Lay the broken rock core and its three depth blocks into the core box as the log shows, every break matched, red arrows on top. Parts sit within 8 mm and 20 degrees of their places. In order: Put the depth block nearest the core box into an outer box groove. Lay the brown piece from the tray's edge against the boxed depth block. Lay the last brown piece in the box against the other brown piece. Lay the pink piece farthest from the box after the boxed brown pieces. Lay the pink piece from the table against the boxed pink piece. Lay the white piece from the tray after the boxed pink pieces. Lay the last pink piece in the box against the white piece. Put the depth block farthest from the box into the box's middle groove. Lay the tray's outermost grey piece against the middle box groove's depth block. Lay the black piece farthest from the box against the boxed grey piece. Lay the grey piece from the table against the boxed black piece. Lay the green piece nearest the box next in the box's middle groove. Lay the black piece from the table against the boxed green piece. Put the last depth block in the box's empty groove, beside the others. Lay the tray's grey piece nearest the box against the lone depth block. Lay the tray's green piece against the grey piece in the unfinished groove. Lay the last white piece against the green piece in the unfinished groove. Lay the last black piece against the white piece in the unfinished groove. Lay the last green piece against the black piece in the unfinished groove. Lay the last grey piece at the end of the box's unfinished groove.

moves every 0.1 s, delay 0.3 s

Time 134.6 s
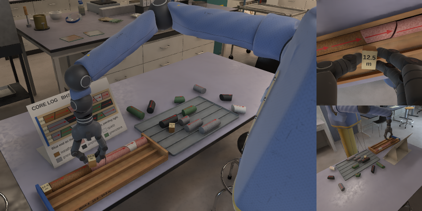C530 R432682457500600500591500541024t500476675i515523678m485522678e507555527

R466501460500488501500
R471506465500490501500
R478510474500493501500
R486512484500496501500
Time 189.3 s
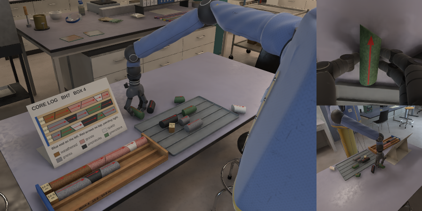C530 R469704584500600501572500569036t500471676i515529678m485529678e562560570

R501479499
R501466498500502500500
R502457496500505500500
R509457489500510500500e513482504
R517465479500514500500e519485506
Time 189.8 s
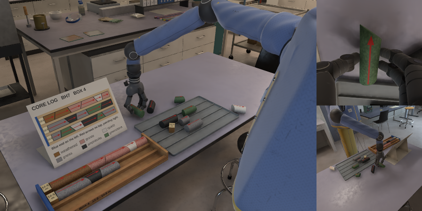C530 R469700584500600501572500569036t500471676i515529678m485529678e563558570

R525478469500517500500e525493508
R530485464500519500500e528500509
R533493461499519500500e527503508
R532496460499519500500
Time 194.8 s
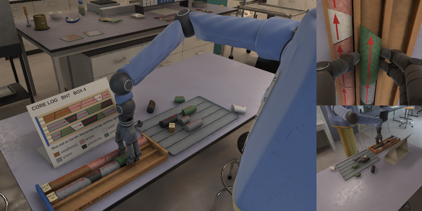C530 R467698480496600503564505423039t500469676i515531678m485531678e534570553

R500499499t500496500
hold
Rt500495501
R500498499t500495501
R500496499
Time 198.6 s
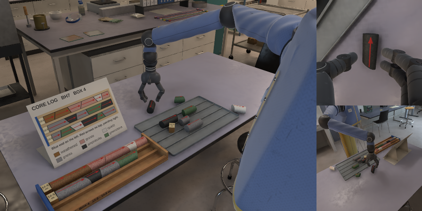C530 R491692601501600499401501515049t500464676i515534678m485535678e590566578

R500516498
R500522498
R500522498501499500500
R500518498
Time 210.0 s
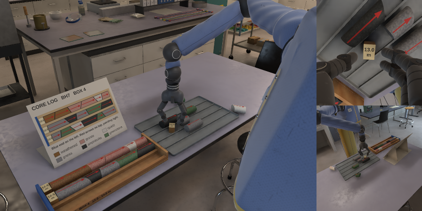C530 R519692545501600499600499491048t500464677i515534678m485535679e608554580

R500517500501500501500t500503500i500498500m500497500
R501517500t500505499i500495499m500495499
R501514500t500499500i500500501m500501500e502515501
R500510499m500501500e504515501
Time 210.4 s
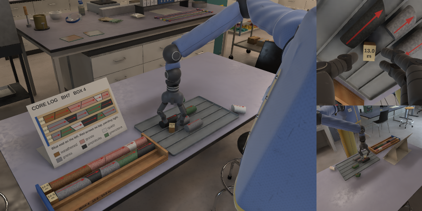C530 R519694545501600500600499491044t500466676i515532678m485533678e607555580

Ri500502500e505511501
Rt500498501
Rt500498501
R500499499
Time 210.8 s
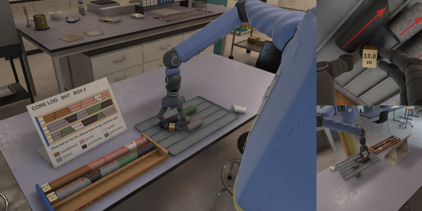C530 R519701545500600500600500491040t500469676i515531678m485531678e607561580

hold
hold
Rt500504500i500496500m500495500
hold
Rt500505500i500496500m500495500
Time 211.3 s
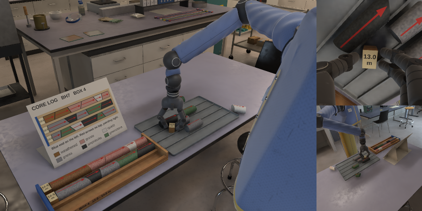C530 R519701545500600500600500491042t500467676i515532678m485532678e607562580

Rt500505500i500496500m500495500
Rt500505500i500496500m500495500
Rt500505500i500496500m500495500
Rt500499500i500496500m500499500
Rt500505499m500496499
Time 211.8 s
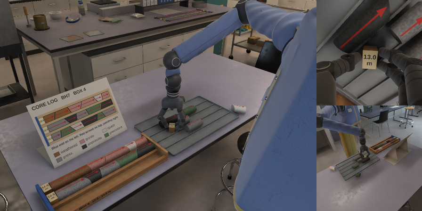C530 R519701545500600500600500491032t500473676i515527678m485526678e607562580

Rt500516494i500489496m500487495
Rt500527488i500482493m500480492
Rt500529486i500478491m500477491
Rm500477491
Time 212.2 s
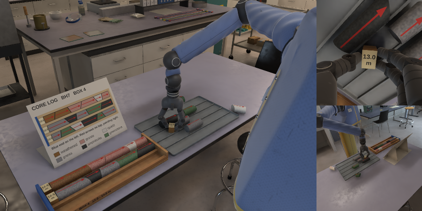C530 R519701545500600500600500491028t500474677i515524678m485524678e607562580

R501493499t500528488
R501485499
R499474498t500527488
R497465495500499500500
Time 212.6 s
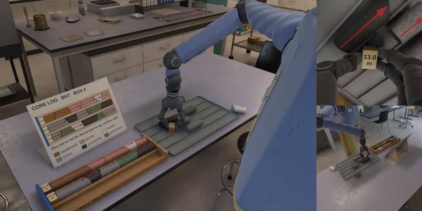C530 R519701545500600500600500491024t500477675i515524678m485523678e607562580

R490463486500497500500e493483499
R481469474500495499500
R472480465500494499500
R467489458500493499500
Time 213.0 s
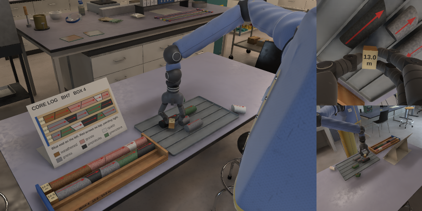C530 R519692545499600500600501491024t500477676i515524678m485523678e610558580

R466495456500492500500e449499491
R465497455500492500500e445498488
R465498456500492500500e446500486
R465498455500492500500e448502485
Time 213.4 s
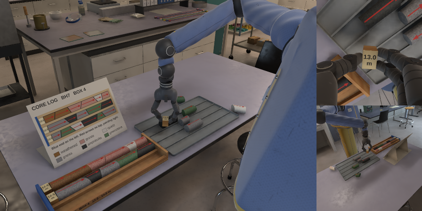C530 R508683532500600500600500500024t500477676i515524678m485523678e595553579

R466499455500492500500e451503484
R465498455500492501500e451503481
R465498455500492501500e452502479
R465498456500492500500e451501476
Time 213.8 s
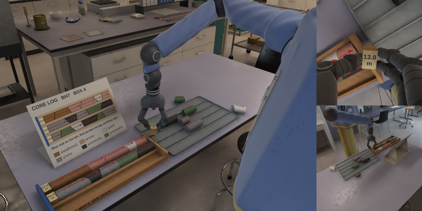C530 R494683514500600500599500511024t500477676i515524678m485523678e572553573

R465498456500492500500e453502474
R465498456500492500500e455503473
R466500455500492500500e456506471
R465497456500492501500e459501471
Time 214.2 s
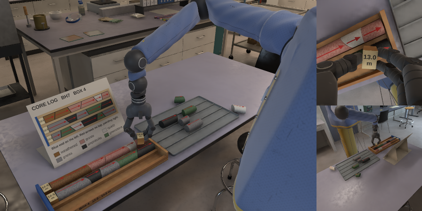C530 R479683495500600501597500523024t500477676i515524678m485523678e549553563

R466500455500492501500e460504469
R465498456500492501500e460503465
R466499456500493500500e463504466
R465498456500493500500e464502464
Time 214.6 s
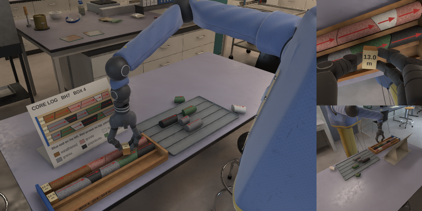C530 R464683477500600500594500534024t500477676i515524678m485523678e530554550

R466498455500492501500
R465498455500492501500
R466499456500492500500
R466499456500492501500
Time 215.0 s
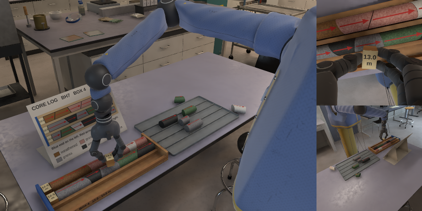C530 R449683459501600500590499544024t500477676i515524678m485523678e513554535

R466499456500492501500
R465500455500492501500e472501452
R467502459500493501500e476504455
R471504462500494501500e479507459
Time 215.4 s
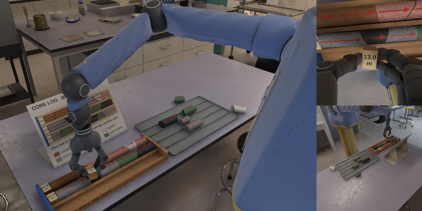C530 R435683441501600500584499554024t500477676i515524678m485523678e499555517

R479508472500496501500
R487510483500498501500
R495512491500499501500
hold
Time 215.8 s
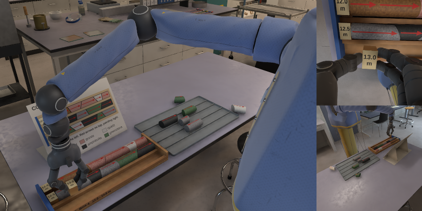C530 R421684424501600500578499563024t500477676i515524678m485523678e489557498

hold
hold
hold
R500499499
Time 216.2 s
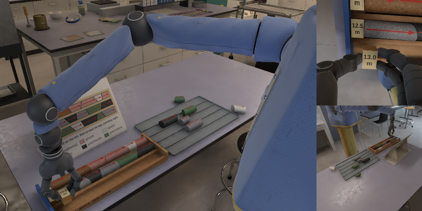C530 R417688419500600500576500565024t500477676i515524678m485523678e486560492

hold
R500500500
hold
hold
hold
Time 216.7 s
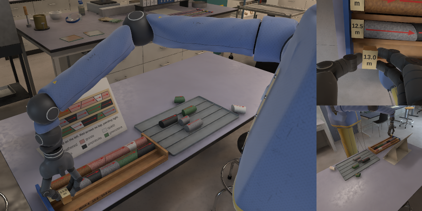C530 R417688419500600500576500565024t500477676i515524678m485523678e486560492

R501504497501499500500
R501509495502499500500
R501511495502499500500i500477491
R501509497502499500500
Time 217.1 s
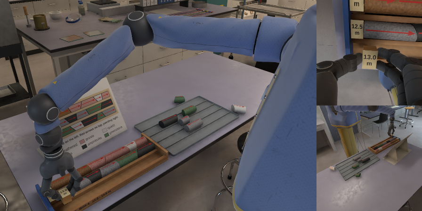C530 R417688419500600500576500565024t500477676i515524678m485523678e486560492

R501508498
R501507499
R501505500
R501504499
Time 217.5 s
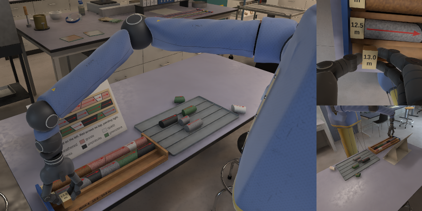C530 R417693418500600503575498566024t500477676i515523678m485523678e485562489

R500502499
R500502499
hold
hold
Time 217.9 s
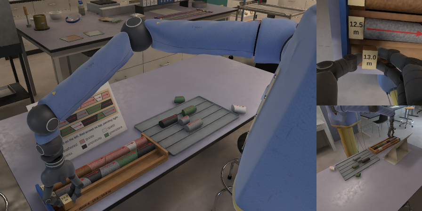C530 R417696418500600503575498566024t500477676i515523678m485523678e485564488

hold
hold
hold
R501498499
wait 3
R501502500
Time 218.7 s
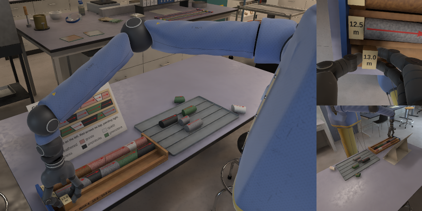C530 R417696418500600503575498566024t500477676i515523678m485523678e485564488

R501504500
R501506499
R501506499
R501505499
R500503499
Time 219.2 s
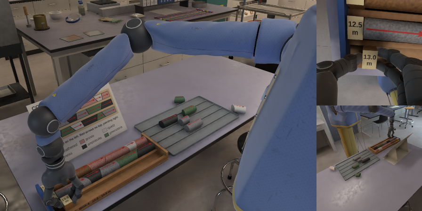C530 R417697418500600503575498566024t500477676i515523678m485523678e485565488

hold
R501501499
hold
hold
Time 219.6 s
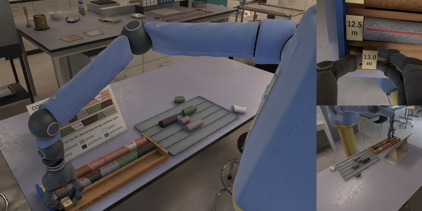C530 R417699418500600503575498566024t500477676i515524677m485523678e485566487

R500499499500500500500
hold
hold
hold
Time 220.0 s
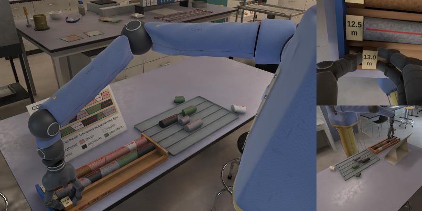C530 R417699418500600503575498566024t500477676i515523677m485523678e484566487

Rt500524490i500479492m500479492
R501500499t500511496i500490497m500490497
Rt500499500i500501500m500501500
R501501499t500498500i500502500m500502500
Rt500498500i500503500m500503500
Rt500498500i500504501m500503500
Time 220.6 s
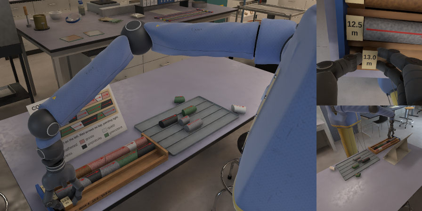C530 R417699418500600503575498566024t500477676i515523677m485523678e484566487

Ri500504501
Rt500499499i500505501
Rt500500499
R501499499i500506502
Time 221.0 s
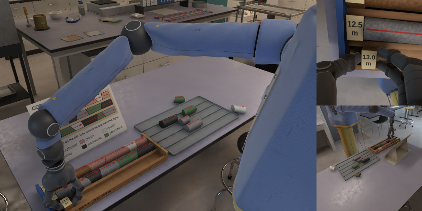C530 R417700418500600503575498566029t500473676i515524677m485526678e484566487

R501498499i500507502
R501491499
R501482500i500505501
R505472504500501500500t500499501i500499500m500501500
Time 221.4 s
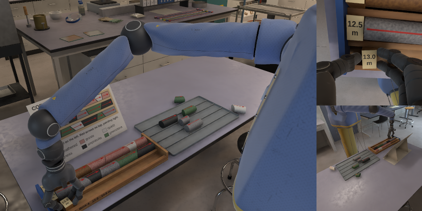C530 R417700418500600503575498566031t500472675i515525677m485527678e484566487

R512466510500503500500t500498501
R524471522500507500500
R535479535500512500500m500501500
R543490543499515499500
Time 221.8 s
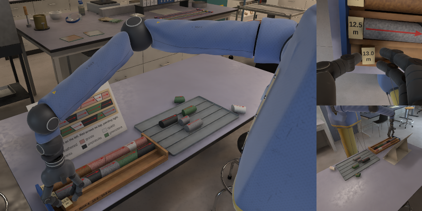C530 R418693419500600503576498565034t500472675i515531678m485527678e485562489

R545496546499517499500
R547500547499517499500t500499500
R548500547500517499500e532480546
R547500546500517499500e534479544
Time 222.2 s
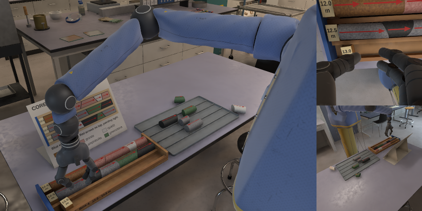C530 R431684432499600503585499553035t500471676i515529678m485528678e494557508

R546498545500518499500e538492545
R548501546499518499500e544503548
R547499548500517499500
R547499547500517499500
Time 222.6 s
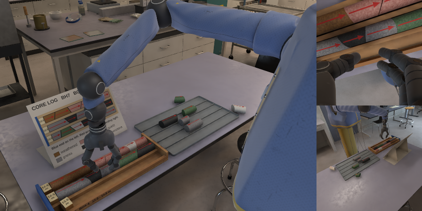C530 R450684452500600502595500531036t500470676i515529678m485528678e508552529

R546499546500518499500
R546499545500517500500
R546499545500517500500e557500537
R547499545500517500500
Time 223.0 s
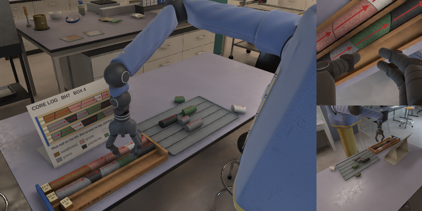C530 R469684472501600501600499506036t500470676i515529678m485528678e528552549

R547498546500517499500
R546499545500517499500
R545499545500517500500e569502526
R546499545500517500500e570499522
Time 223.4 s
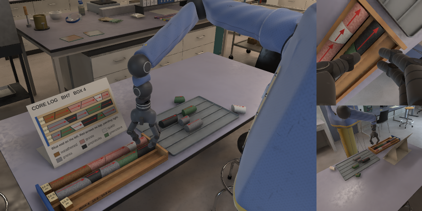C530 R489684491500600501598500481036t500470676i515529678m485528678e552553565

R547499546500517500500e572500518
R546498545500517500500
R546499545500517500500
R545499544500517499500
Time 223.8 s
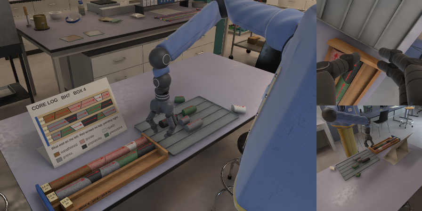C530 R508685511500600500590500457036t500470676i515529678m485528678e581553576

R544500543501516499500
R537502537501514500500
R532504531501511500500
R522507521501507500500
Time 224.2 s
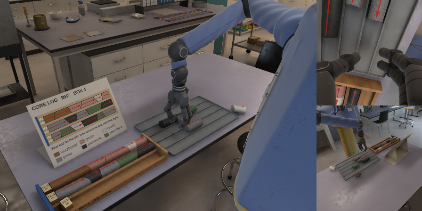C530 R527684531500600499577500436036t500470676i515529678m485528678e612555581

R514509513
R506507505500501499500
R502502501
hold
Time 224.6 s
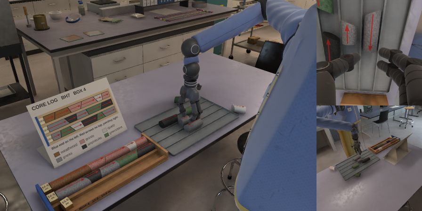C530 R540687544499600500566500425036t500470676i515529678m485528678e633558580

hold
hold
hold
hold
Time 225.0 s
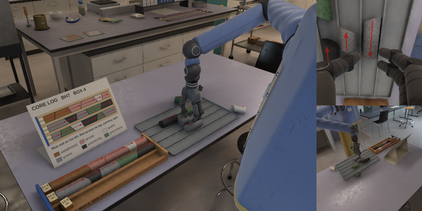C530 R542689546500600500565499424036t500470676i515529678m485528678e635558580

R499498498
hold
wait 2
R496500495t500504500i500495500m500495500
R492501492
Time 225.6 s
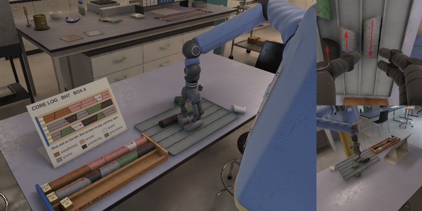C530 R542689546500600500565499424036t500470676i515529678m485528678e634558580

R489501490t500504500i500495500
R488500490t500504500i500495500m500495500
R488501490t500504500i500495500m500495500
R489501491t500504500i500495500m500495500
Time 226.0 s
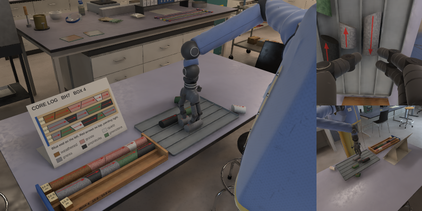C530 R540689544500600500565499424029t500473676i515525678m485525678e632559580

R490502491501500501500t500504500i500495500m500495500
R490504492t500504500i500495500m500495500
R492507493t500504500i500495500m500495500
R494509494t500504500i500495500m500495500
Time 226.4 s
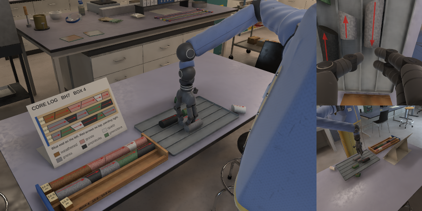C530 R535690541500600500565500424019t500478676i515520678m485519678e625559580

R498511497t500504501i500495500m500495500e494503500
R500512498t500504501i500495500m500495500
R500512498t500504500i500495500m500495500
R502511499t500506500i500495500m500495500
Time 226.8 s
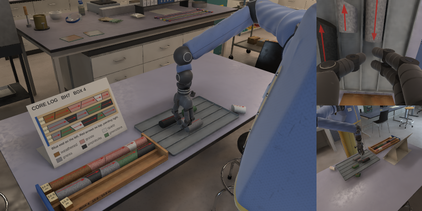C530 R532694538500600500565500424009t500483676i515514678m485514678e619561581

R505506503t500506500
R509501507t500505500
R514499510t500507497i500494498m500494498
R518499512500501500500t500512494i500490496m500490496
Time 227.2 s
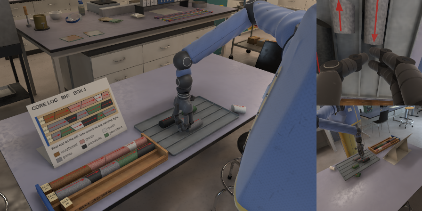C530 R532700539500600500565500424000t500488677i515508678m485508678e617562581

R519498514t500515492i500487494m500487494
R519498514t500513493i500489495m500490495
R518498514t500508496i500494497m500494497
R517499513t500504498i500496498m500497498
